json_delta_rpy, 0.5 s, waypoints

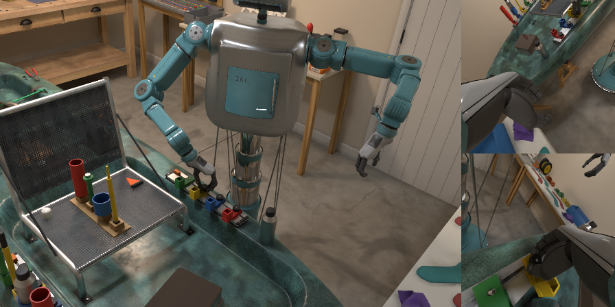R 359 -109 29, 0 0 -100, 6 100 0, 20, tips 16 28 124, 24 61 125, 6 65 126. L 364 459 247, -24 20 -95, -73 61 31, 40, tips 15 -19 124, 24 -74 125, 6 -74 126. Base. Camera 1637 217 1066, -82 -15 -55, -22 97 6

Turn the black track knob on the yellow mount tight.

{"right": {"position": {"x": 2.5, "y": -1.3, "z": 0.7}, "rotation": {"roll": 0.4, "pitch": -0.5, "yaw": -56.8}, "grip": 0.05, "thumb": {"thumb_x": 0.4, "thumb_y": 9.2, "thumb_z": -2.5}, "index": {"index_x": -1.0, "index_y": -5.0, "index_z": -1.6}, "middle": {"middle_x": -0.6, "middle_y": -10.2, "middle_z": -3.2}}, "left": {"position": {"x": 0.3, "y": -0.5, "z": 0.2}, "rotation": {"roll": 0.1, "pitch": 0.0, "yaw": 0.0}, "thumb": {"thumb_x": 1.1, "thumb_y": 0.4, "thumb_z": 0.2}, "index": {"index_x": 0.0, "index_y": -0.1, "index_z": 0.0}, "middle": {"middle_x": -0.1, "middle_y": 0.6, "middle_z": -0.5}}, "base": {"forward": 0.5, "left": 0.3, "turn_left": 0.0}}
